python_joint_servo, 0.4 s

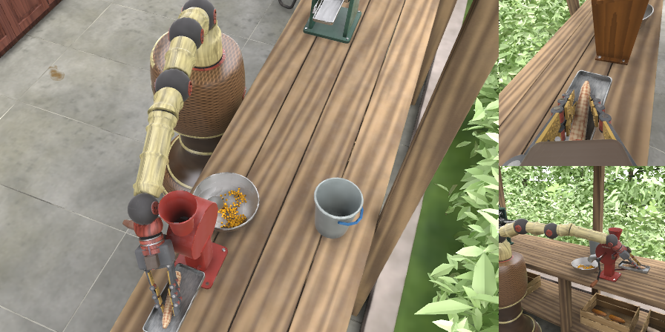R joints 85 70 13 17 26 39 -21, 205 -1026 911, 33 -62 -71, -94 -28 -19, 30. Torso joints 158. Camera 509 -1423 2161, -12 58 -81, 98 20 0
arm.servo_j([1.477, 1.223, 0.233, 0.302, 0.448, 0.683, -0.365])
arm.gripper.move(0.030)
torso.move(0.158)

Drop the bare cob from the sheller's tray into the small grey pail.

arm.servo_j([1.516, 1.270, 0.193, 0.276, 0.612, 0.750, -0.361])
arm.gripper.move(0.000)
torso.move(0.160)
